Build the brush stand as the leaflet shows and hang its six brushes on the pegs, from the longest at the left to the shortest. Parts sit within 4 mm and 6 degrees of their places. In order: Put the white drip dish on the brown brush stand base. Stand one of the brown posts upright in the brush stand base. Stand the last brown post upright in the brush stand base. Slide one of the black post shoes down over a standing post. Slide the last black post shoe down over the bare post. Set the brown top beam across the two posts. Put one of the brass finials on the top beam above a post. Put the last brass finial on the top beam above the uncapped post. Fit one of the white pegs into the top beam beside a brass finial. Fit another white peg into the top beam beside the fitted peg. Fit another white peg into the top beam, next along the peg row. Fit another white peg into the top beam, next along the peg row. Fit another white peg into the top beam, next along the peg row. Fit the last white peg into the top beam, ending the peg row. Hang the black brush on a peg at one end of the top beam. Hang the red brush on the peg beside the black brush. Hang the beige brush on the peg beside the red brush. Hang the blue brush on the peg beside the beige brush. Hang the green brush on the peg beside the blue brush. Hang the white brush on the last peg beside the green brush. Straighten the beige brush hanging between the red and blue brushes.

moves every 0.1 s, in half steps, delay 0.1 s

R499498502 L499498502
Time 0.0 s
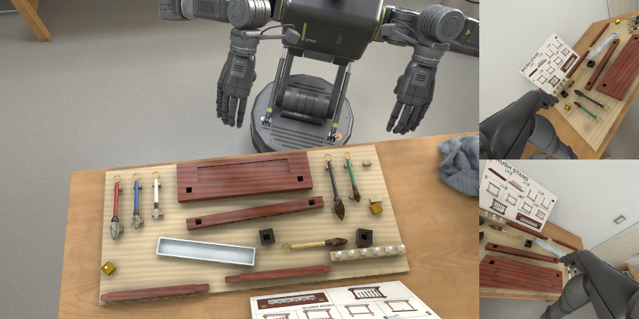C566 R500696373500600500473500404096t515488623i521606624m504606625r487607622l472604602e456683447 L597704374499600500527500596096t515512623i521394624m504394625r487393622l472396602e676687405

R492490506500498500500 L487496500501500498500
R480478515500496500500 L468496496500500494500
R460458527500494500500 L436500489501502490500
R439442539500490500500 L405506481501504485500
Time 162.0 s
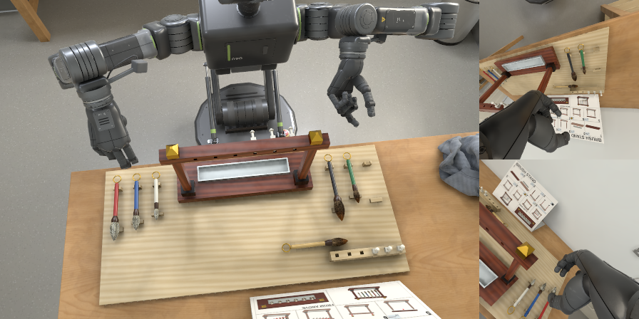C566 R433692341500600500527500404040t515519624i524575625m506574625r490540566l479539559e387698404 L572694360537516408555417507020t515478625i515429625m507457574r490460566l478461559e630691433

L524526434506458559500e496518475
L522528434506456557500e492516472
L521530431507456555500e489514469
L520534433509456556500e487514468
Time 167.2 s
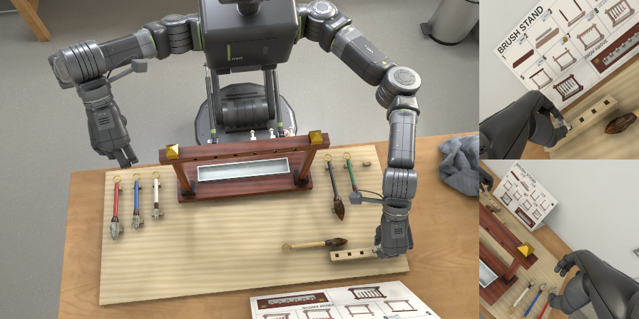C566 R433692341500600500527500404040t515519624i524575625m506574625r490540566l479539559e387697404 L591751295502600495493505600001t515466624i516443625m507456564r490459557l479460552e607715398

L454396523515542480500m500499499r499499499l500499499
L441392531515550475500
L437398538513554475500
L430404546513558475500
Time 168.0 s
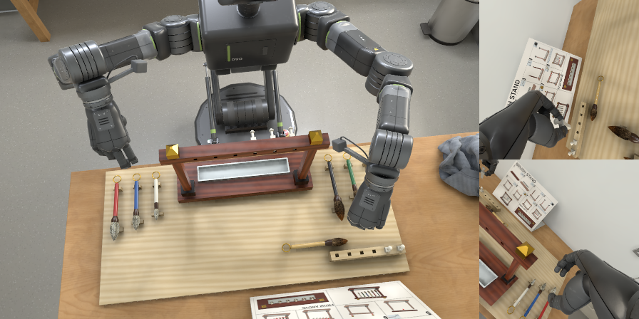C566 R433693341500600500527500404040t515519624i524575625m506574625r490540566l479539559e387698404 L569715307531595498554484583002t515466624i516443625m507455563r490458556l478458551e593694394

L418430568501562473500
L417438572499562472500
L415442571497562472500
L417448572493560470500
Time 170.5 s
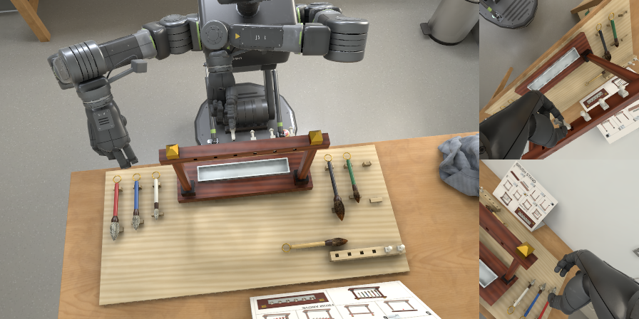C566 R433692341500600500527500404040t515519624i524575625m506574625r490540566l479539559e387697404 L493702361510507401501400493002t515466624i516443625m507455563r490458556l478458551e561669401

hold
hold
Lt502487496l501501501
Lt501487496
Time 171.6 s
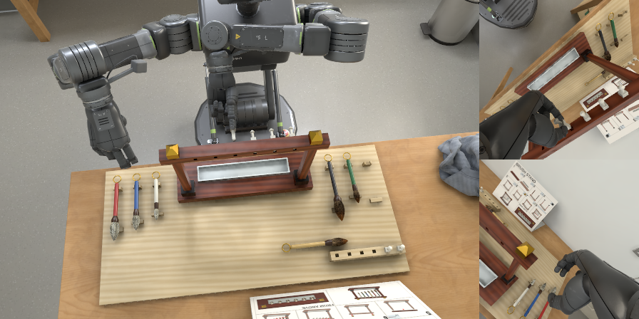C566 R433692341500600500527500404040t515519624i524575625m506574625r490540566l479539559e387697404 L493702361510507401501400493002t515466624i516443626m507455563r490457556l479460553e561669400

L500500494e497496503
L500500494499502497500
L503498492
L504498493
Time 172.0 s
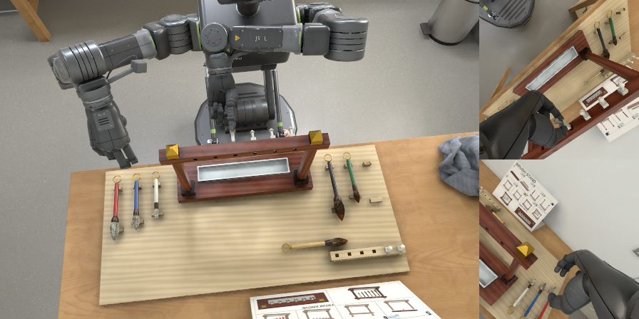C566 R433693341500600500527500404040t515519624i524575625m506574625r490540566l479539559e387698404 L493703359509506401499400494002t515466624i516443626m507455563r490457556l479460553e560669401

L506498489
L504498489
L504498489
L503498491
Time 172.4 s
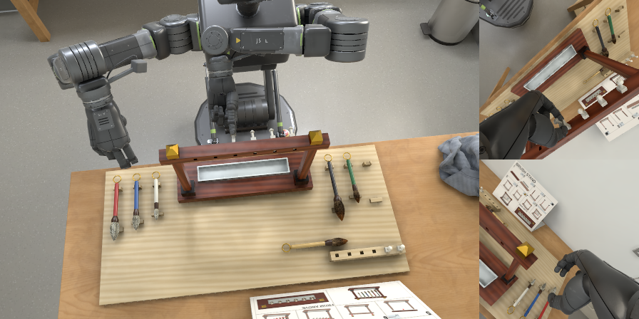C566 R433692341500600500527500404040t515519624i524575625m506574625r490540566l479539559e387697404 L494703357509506401499400494002t515466624i516443626m507455563r490457556l479460553e561669400

L503498491
L503498491
L503498491
L503498491
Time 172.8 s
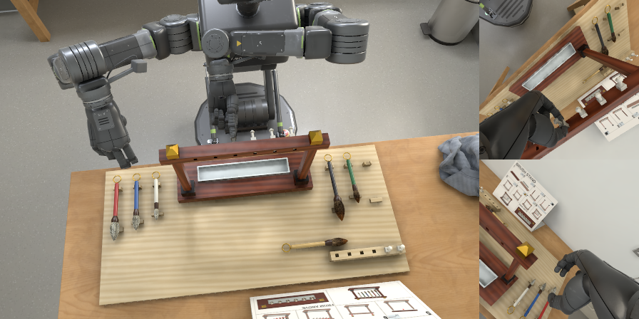C566 R433692341500600500527500404040t515519624i524575625m506574625r490540566l479539559e387697404 L494703355509506401499400494002t515466624i516443626m507455563r490457556l479460553e561670400

L504498489
L504498489
L503498491
hold
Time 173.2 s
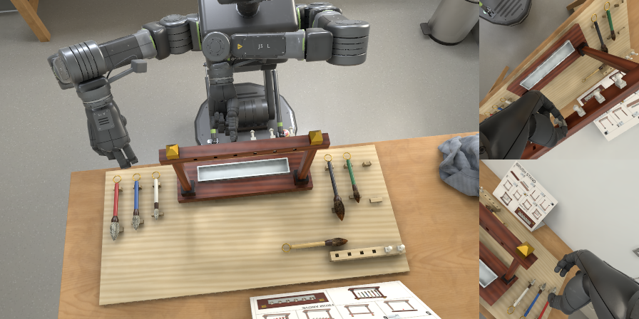C566 R433692341500600500527500404040t515519624i524575625m506574625r490540566l479539559e387697404 L494703352509506401499400494002t515466624i516443626m507455563r490457556l479460553e562671399

hold
L501498503
hold
Lt501488496i502511496l500501501
Lt501495499i501505499
L501498504t500501500i500499500l500499500
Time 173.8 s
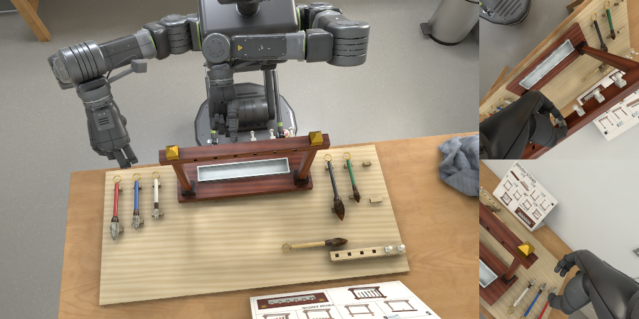C566 R433692341500600500527500404040t515519624i524575625m506574625r490540566l479539559e387698404 L494703351509506401499400494002t515466624i516443626m507455563r490457556l479461553e562671399

Ll500499500
L501498503t500502500i500498500
Lt500502500i500498500
L503498503t500504500i499496500l501500500
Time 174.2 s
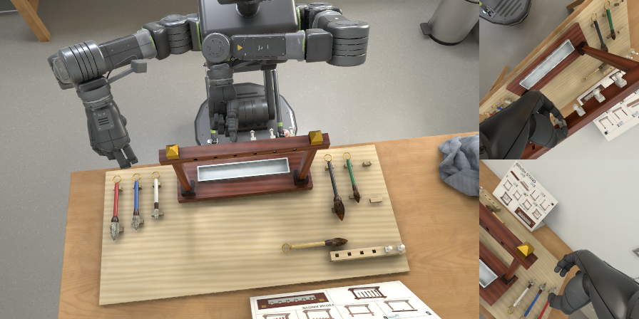C566 R433693341500600500527500404040t515519624i524575625m506574625r490540566l479539559e387698404 L494703352509506401499400494005t515468624i516441626m507455563r490457556l478460553e561671399

L501498515t500510500i499490500m500502503r500502503l501501502
L501498530i499489500m500501504r500501503l501501504
L498502544m499500506r500502506l500500503
L497508552t500501500m500500504r500501503l500500502
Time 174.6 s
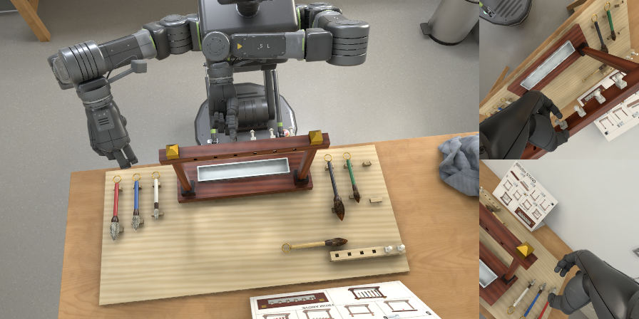C566 R433693341500600500527500404040t515519624i524575625m506574625r490540566l479539559e387698404 L494703354509506401499400494016t515476625i515433626m507456565r490458558l479461555e561671400

L499518546m500500504r500500502l501500502
L501528534m500499503r500500502l501500502
L503526516m500500502r500500503
L503516505m500500502r500500502l500500502
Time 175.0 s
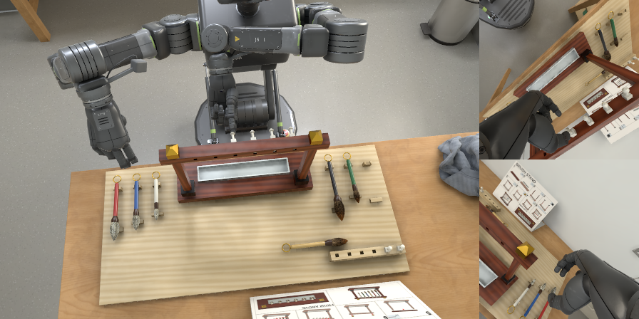C566 R433692341500600500527500404040t515519624i524575625m506574625r490540566l479539559e387697404 L493706362509506401499400494020t515477624i515429626m507456570r490459562l479461558e560670400

L504506495m500500502r500500502
L503502491
L504498489m500500502
L504496489r500501501
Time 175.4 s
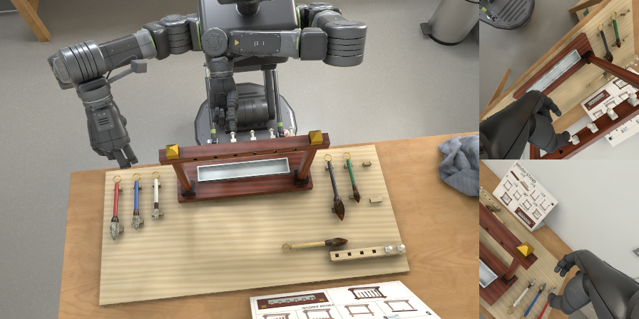C566 R433692341500600500527500404040t515519624i524575625m506574625r490540566l479539559e387697404 L494709361509506401499400494020t515477625i515429626m507456572r490459565l479461559e560671399

L503498497
L502498507
L501496515499500502500
L500492519501498504500e497490508
